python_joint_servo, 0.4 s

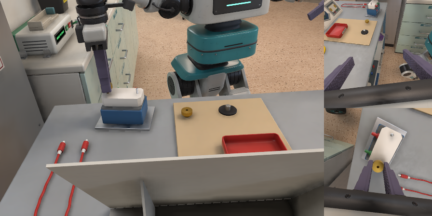R joints -16 111 23 83 -70 98 -79, 398 -540 109, 0 0 -100, 99 -17 0, 27. L joints 75 48 -44 94 124 -87 141, 451 110 188, -9 -82 -56, -100 4 9, 128. Torso joints 238. Camera 1065 -589 449, -80 24 -55, 32 95 -6
right.servo_j([-0.286, 1.943, 0.399, 1.445, -1.229, 1.702, -1.379])
right.gripper.move(0.027)
left.servo_j([1.301, 0.839, -0.776, 1.632, 2.172, -1.518, 2.469])
left.gripper.move(0.128)
torso.move(0.238)

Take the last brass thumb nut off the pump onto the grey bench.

right.servo_j([-0.279, 1.974, 0.410, 1.408, -1.205, 1.732, -1.392])
right.gripper.move(0.017)
